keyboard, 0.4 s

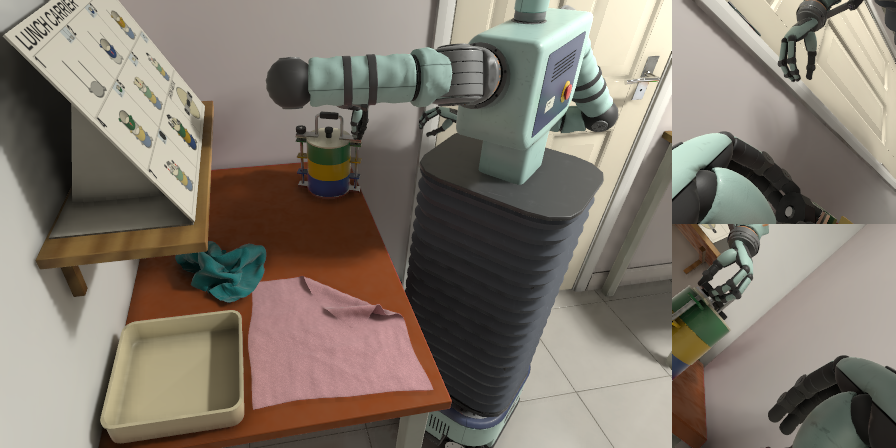R 284 633 1354, -72 70 6, -69 -72 6, 22, tips 13 22 105, 18 56 106, 4 56 105. L 65 566 1189, 0 100 0, -48 0 -87, 21, tips 15 -22 105, 18 -55 106, 3 -55 105. Base. Camera 753, 1 59 80, 100 -1 0

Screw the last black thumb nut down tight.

R> x1 L> z6 thumb 2 20 5 index 1 -15 4 middle -1 -8 2
